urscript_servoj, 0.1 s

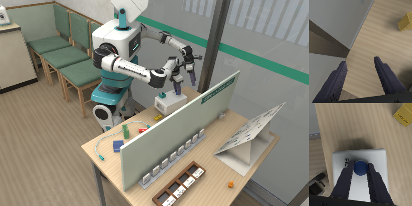R joints 81 6 -97 93 -112 73 50, 433 91 115, 20 18 -96, 66 -75 0, 30. L joints 53 52 -61 105 -128 81 51, 527 271 110, 35 2 -94, 6 -100 0, 60. Torso joints 391. Base. Camera 568 -1156 972, -18 77 -62, 96 27 5
servoj([1.4082, 0.0999, -1.6872, 1.6309, -1.9493, 1.2674, 0.8743]) # right
rq_move(194) # right
servoj([0.9265, 0.8991, -1.0723, 1.8367, -2.2257, 1.4180, 0.8971]) # left
rq_move(135) # left
set_torso([0.391])
set_base([0.000, 0.000, 0.0000])

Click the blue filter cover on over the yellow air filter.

servoj([1.4086, 0.0983, -1.6878, 1.6308, -1.9506, 1.2690, 0.8765]) # right
rq_move(168) # right
